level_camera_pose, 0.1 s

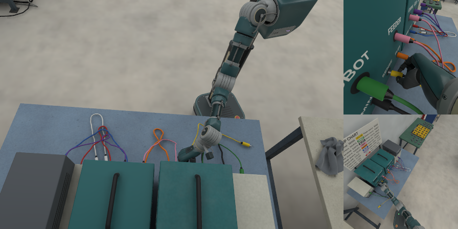R 151 1045 280, 8 86 -50, -100 8 -1, 3, tips 14 35 123, 18 61 125, 7 46 63, -10 43 56, -22 42 51. Base. Camera 1108, 7 87 49, 100 -8 0
R538761320508586450400508499003t500500500i500500500m500500500r500500500l500500500 B500500500

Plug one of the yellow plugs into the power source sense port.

R538761320508586450400509499000t505525489i503473487l501499501
